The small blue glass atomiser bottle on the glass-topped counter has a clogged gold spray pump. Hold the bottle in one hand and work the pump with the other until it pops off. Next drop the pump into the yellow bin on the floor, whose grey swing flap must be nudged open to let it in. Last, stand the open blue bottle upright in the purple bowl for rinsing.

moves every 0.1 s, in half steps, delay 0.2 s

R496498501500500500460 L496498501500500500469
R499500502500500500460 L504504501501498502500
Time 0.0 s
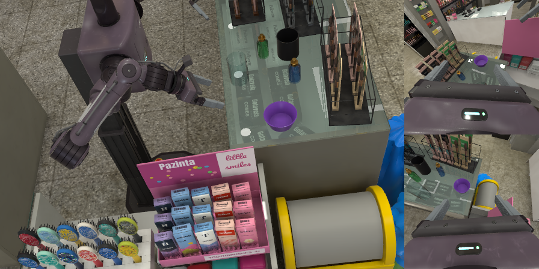C552 R456784499572567517534487407110e350767448 L462776592560538430420535451110e402791699

R502504501500498500460 L515512500499496502500
R509508503502494499500 L533528498498492507500
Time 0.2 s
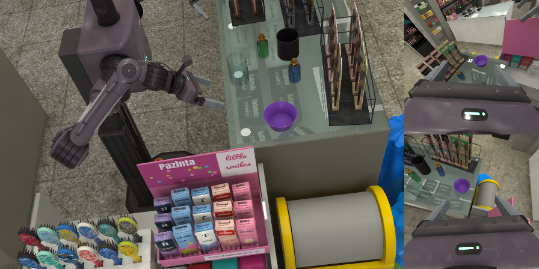C552 R456784500572567517534487407110e350767448 L462776592560538430420535451110e402791699

R516512505504492501460 L551544497498486513500
R523518508504490501463 L570556496498482515500
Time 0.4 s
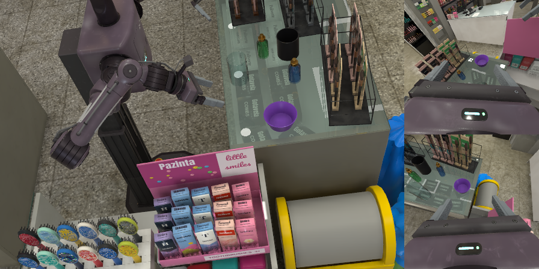C552 R457784500572567518536487407089e351767448 L465778592561539431421533449104e403792698

R528524510504488501500 L580564495499478517500
R533528511506484500500 L580570495498476520500
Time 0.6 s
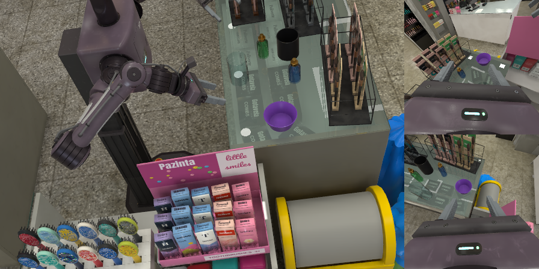C552 R459786500571567522539489408069e352768448 L472783591562542434422528444079e407794696

R537530512507482502500 L576572496497476518500
R536534516507482502500 L570578497497478518500
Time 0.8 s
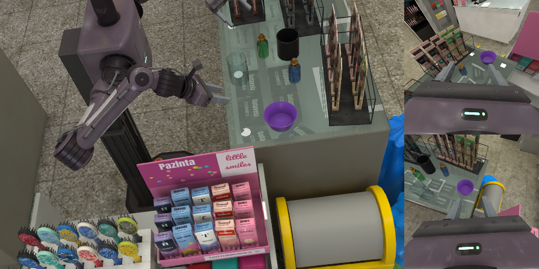C552 R463789502570567527543491410044e354768447 L481791590565546439425522438079e412796692

R536534516506482500500 L564584497497478518500
R532532515506482500500 L555588496498476520500
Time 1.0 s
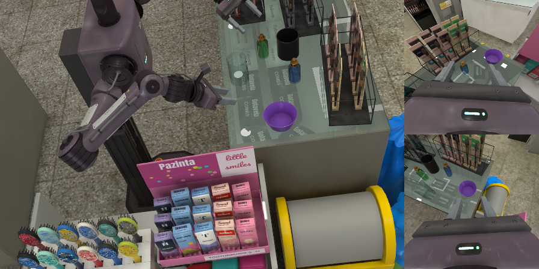C552 R468793503567567534550494414044e357769446 L490799590566550444429516431079e416799688

R527530515506484500500 L551592495498476520500
R523526514506488500500 L545588497499480517500
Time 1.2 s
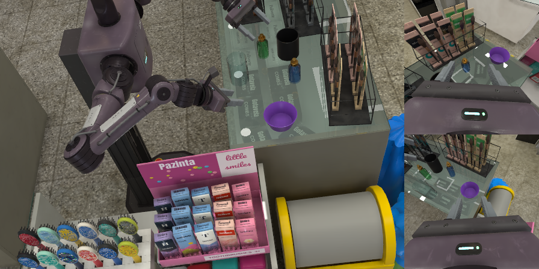C552 R472797504564566540556496417044e361770445 L497809589567555450435511425079e419803685

R516520512504490501500 L541580498498482515500
R509514510502492501500 L531562499497484511500
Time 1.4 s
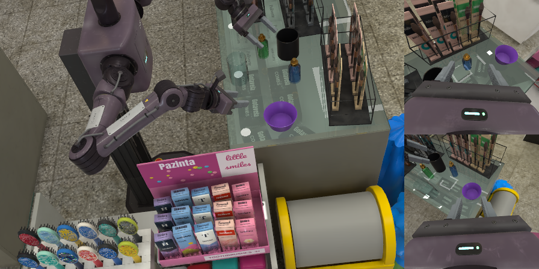C552 R475800506561565545560498420044e364771444 L503820588566560455441505420079e422806681

R506508506 L517540501498488507500
R501504504500498500500 L507520502
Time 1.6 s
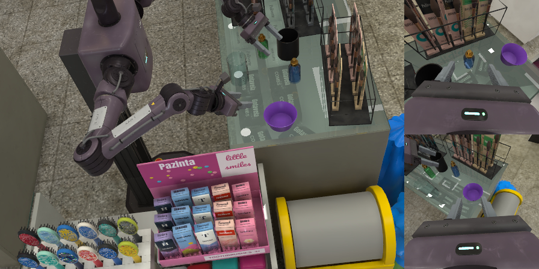C552 R477803507559565548563500423044e367772444 L508828587566563459446502416079e423809677

L501504502
L496498501500500500500
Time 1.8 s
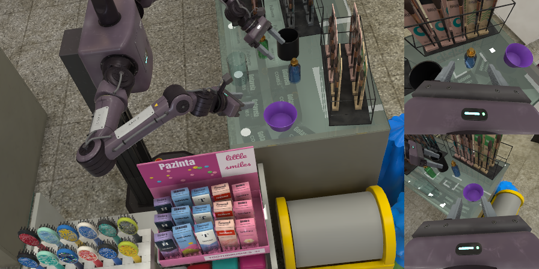C552 R479804507558565549564500423044e369773444 L510832587566564461449500414079e424810675

hold
hold
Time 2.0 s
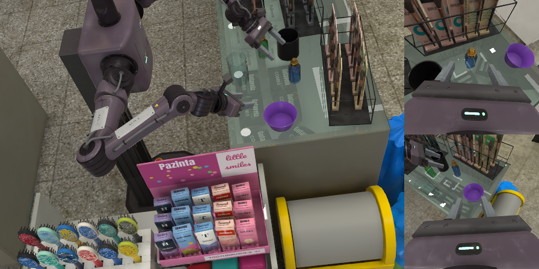C552 R478804507558565550565500424044e369773444 L510832587566564461449500414079e424811675

hold
R497498503 L497498503
R495496506 L495496504
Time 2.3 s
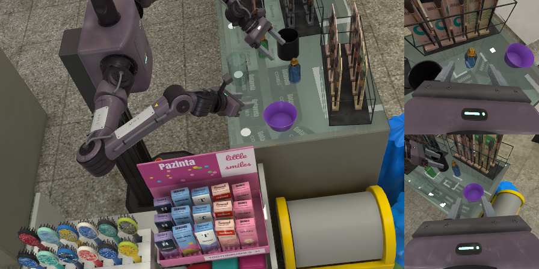C552 R478804507558565550565500424044e369773444 L510832587566565461449500414079e424810675

hold
hold
hold
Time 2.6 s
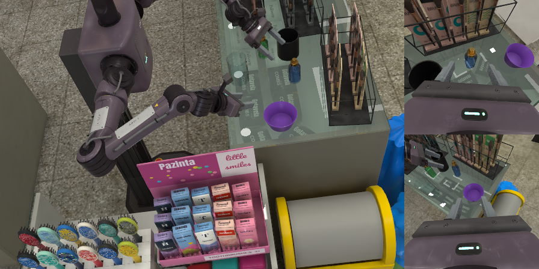C552 R478804507558565549565500424044e369773444 L510832587566565461449500414079e424810675

R496498501 L506514498500500500492
L517530493
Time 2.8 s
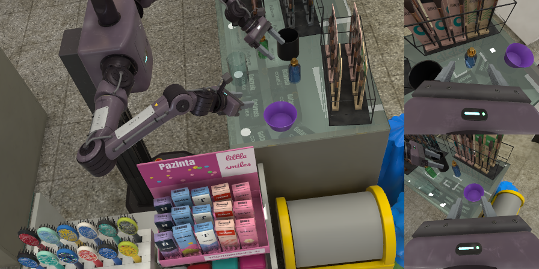C552 R478803507558565549565500424044e369773444 L509832587566564461449500414079e424810675

L529552485
L538566480
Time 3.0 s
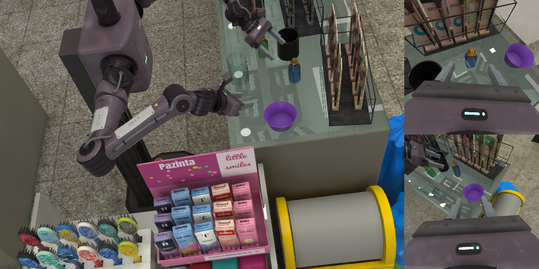C552 R478803507558565549565500424044e369773444 L510833587566564461449500414079e424811675

L541570477
L541562477
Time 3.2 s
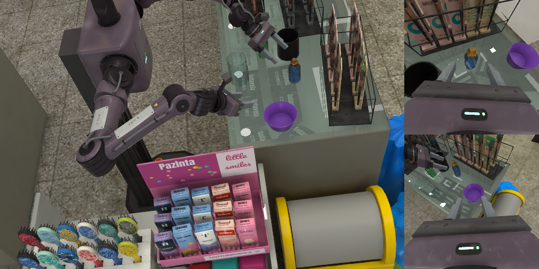C552 R478803507558565549565500424044e369773444 L513839585566565461449500414071e425813673

L536548481
L528532483
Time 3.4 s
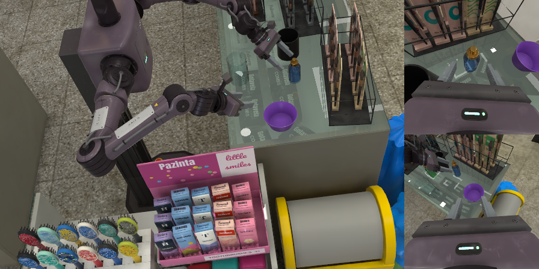C552 R478803507558565549565500424044e369773444 L518847582565565461449500414071e426815669

L518518490
L509508495
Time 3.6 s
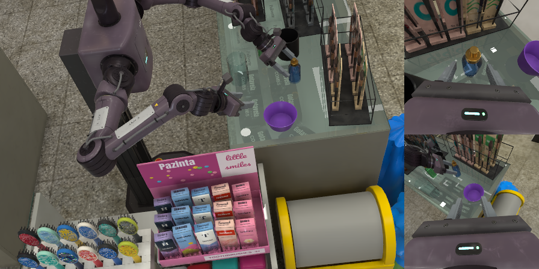C552 R478803507558565549565500424044e369773444 L523853580565565461449500414071e428816666

L502502499
hold
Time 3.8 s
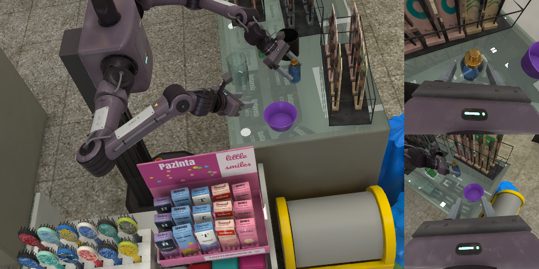C552 R478803507558565549565500424044e369773444 L525855578566565461449500414071e429817663

hold
L497498503500500500460
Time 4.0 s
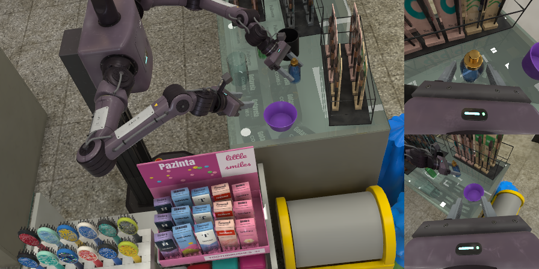C552 R478803507558565549565500424044e369773444 L526856578566565461449500414071e429817663

L497498503500500500460
L499498502499500498460
hold
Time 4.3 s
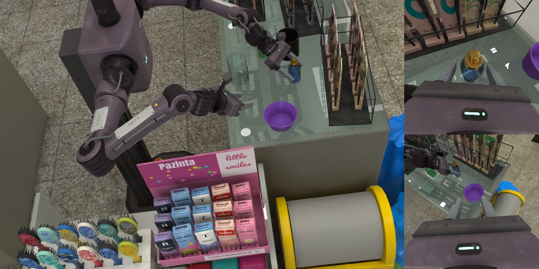C552 R478803507558565549565500424044e369773444 L526856578566565461449500414071e429817663

L496500501498500501460
L496498501498500501460
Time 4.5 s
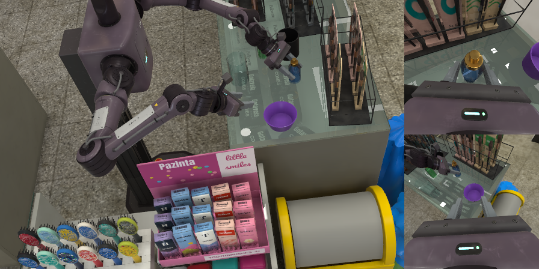C552 R478803507558565549565500424044e369773444 L526856578566564461449501414048e429817663

L497498503500500500490
L499498502500500500490
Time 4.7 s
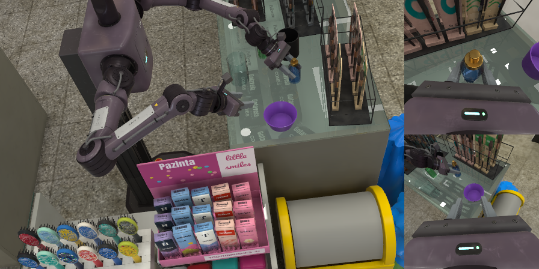C552 R478803507558565549565500424044e369773444 L526856578566564461449500414044e429817663

L499498502500500500490
hold
hold
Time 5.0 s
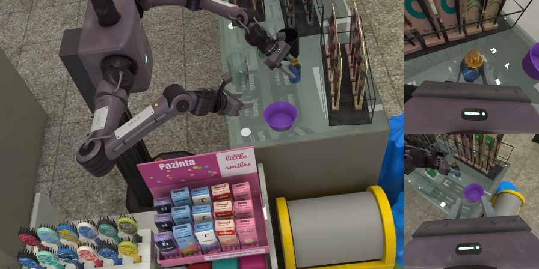C552 R478803507558565549565500424044e369773444 L526856578566564461449500414044e429817663

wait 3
R497494503 L496494501
R497482503e504486499 L496480501e501486496
R496464501e504470499 L499462502e501468496
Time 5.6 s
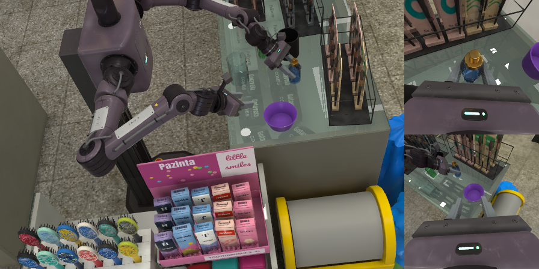C552 R478803507558565549565500424044e369773444 L526856578566564461449500414044e429817663

R494452502e508464500 L497452503e503458495
R495450504e510466499 L497450503e503456497
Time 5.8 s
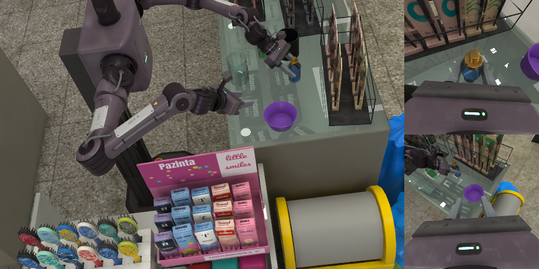C552 R478801507558565549565500424044e369772444 L526853578566564461449500414044e429816663

R497456503e510468499 L497452503e503458497
R499460502e508468500 L499458502e503460495
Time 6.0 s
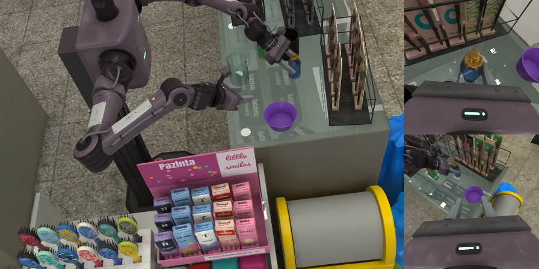C552 R478795507558564549565500424044e369767444 L526848578566564461449500414044e429811663

R498466501e504466499 L499466502e501462496
R496478501e502470499 L496480501e501472496
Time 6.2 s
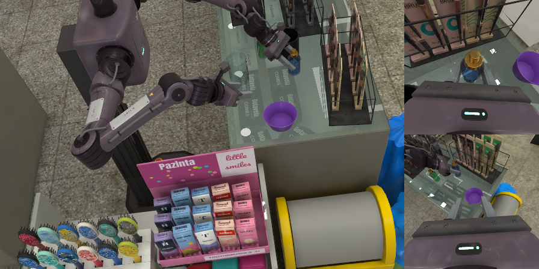C552 R478790507558565549565500424044e369763444 L526842578566564461449500414044e429807663

L496494501
R497500503
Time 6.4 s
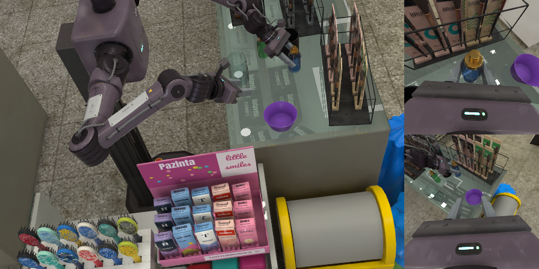C552 R478787507558564550565500424044e369759444 L526839578566564461449500414044e429802663

hold
hold
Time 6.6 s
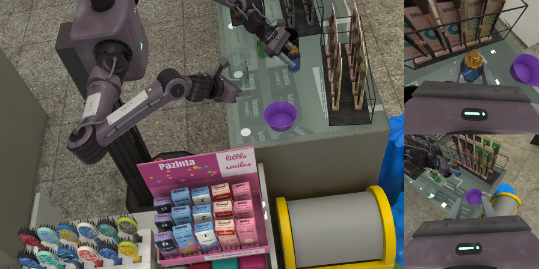C552 R478787507558565549565500424044e369756444 L526839578566565461449500414044e429801663

L496496499
R497500505 L490492486500506500500
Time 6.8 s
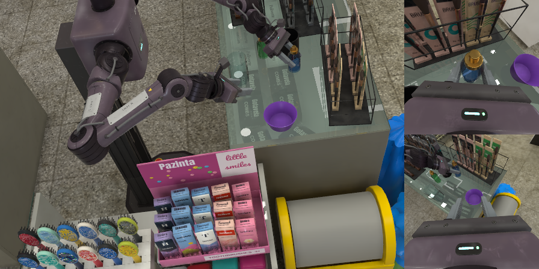C552 R478787507558565549565500424044e369757444 L526839578566564461449500414044e429801663

R500504506 L482490470500512500500
R505512511 L471486446500522500500
